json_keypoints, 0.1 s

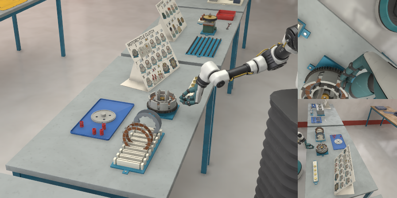R 389 -529 91, 79 -42 -44, -38 21 -90, 0, tips 14 40 123, 23 52 126, 6 53 125, -10 43 56, -22 42 51. Base. Camera 890 1240 1054, -16 -87 -47, -98 18 1
{"arm": {"points": [293.4, -478.6, 143.7, 392.4, -531.6, 100.4, 384.8, -527.4, 82.4], "thumb": [14.1, 40.1, 123.4], "index": [23.3, 52.1, 125.5], "middle": [6.2, 52.6, 124.8], "ring": [-10.3, 42.8, 55.8], "little": [-21.9, 42.0, 51.2]}, "base": [0.0, 0.0, 0.000]}

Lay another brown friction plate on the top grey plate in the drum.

{"arm": {"points": [289.7, -477.1, 144.4, 391.8, -531.5, 108.1, 378.6, -524.1, 76.6], "thumb": [15.1, 32.1, 124.4], "index": [23.3, 62.1, 125.5], "middle": [6.3, 62.7, 125.9], "ring": [-10.3, 40.8, 59.8], "little": [-21.9, 40.0, 54.2]}, "base": [-0.1, 0.2, 0.000]}
